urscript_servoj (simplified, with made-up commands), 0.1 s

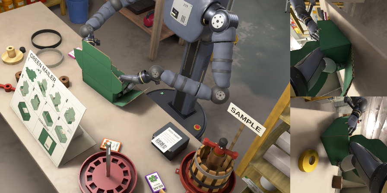R joints 29 43 -41 91 102 -45 -113, 565 -136 35, 65 33 -69, -30 94 18, 9, tips 12 39 121, 20 63 124, 4 63 125, -12 62 121, -27 64 110. L joints 23 35 -53 114 12 -43 -35, 522 69 27, 78 12 -61, -13 99 3, 0, tips 14 -43 123, 17 -55 126, 4 -53 125, -12 -51 122, -27 -53 108. Torso joints 688. Base. Camera 1146 917 1140, -47 -50 -73, -79 61 10
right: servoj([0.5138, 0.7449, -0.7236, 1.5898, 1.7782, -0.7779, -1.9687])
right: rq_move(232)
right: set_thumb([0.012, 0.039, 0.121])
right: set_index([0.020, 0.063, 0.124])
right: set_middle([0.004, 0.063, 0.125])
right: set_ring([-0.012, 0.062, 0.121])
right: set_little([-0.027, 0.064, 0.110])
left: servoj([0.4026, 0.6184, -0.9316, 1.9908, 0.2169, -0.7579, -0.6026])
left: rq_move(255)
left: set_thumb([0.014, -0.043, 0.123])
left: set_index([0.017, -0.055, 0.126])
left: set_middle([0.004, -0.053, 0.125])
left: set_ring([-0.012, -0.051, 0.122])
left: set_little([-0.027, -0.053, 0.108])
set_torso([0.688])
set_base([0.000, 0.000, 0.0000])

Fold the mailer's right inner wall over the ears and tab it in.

right: servoj([0.5357, 0.7092, -0.6946, 1.4885, 1.8864, -0.8933, -2.0556])
right: rq_move(254)
right: set_thumb([0.017, 0.059, 0.113])
right: set_index([0.020, 0.051, 0.121])
right: set_middle([0.005, 0.056, 0.122])
right: set_ring([-0.012, 0.059, 0.120])
right: set_little([-0.027, 0.061, 0.109])
left: servoj([0.3828, 0.6166, -0.9314, 1.9616, 0.1784, -0.7139, -0.6077])
left: set_thumb([0.019, -0.070, 0.109])
left: set_index([0.020, -0.036, 0.118])
left: set_middle([0.005, -0.046, 0.121])
left: set_ring([-0.012, -0.048, 0.120])
set_base([0.000, 0.000, -0.0001])
